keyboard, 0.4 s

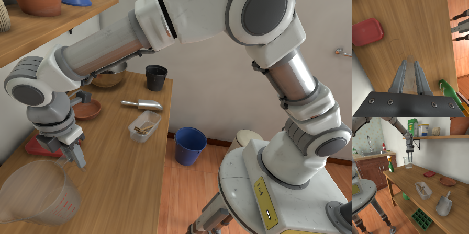R -181 425 289, 5 99 11, 91 0 -41, 22. Camera 1384, 12 63 77, 98 -18 0

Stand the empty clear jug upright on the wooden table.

> a22 f54 s47 k9 j4 x22
